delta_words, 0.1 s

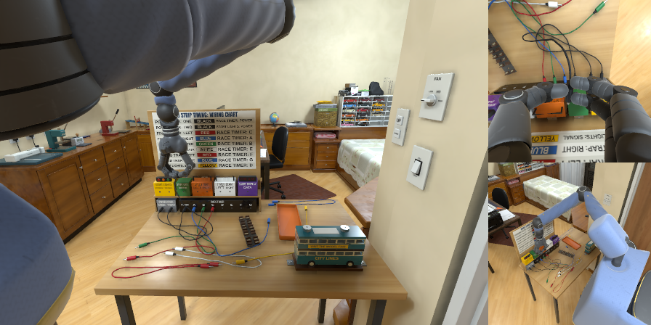R -277 338 862, 2 100 6, -98 1 19, 3, tips 0 -14 159, 15 10 160, -15 13 161. Base. Camera 556, -1 31 95, 100 2 0

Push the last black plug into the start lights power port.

R left 50 down 13 away 10 ccw 6 close 3t500512492i500491495m500489494 B500500500
